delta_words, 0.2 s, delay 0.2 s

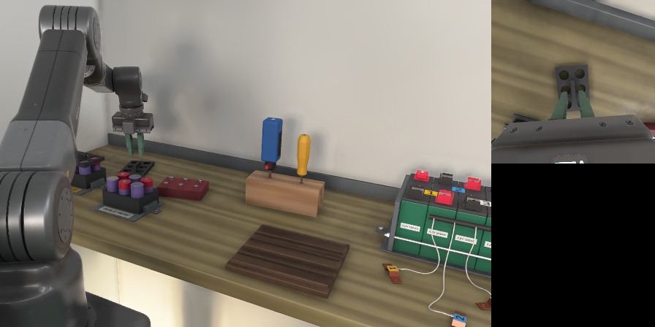R -318 417 1261, 1 99 14, 100 0 -9, 21. Base. Camera 477, 1 33 94, 100 -4 0

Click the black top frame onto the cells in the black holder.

R down 33 B500500500
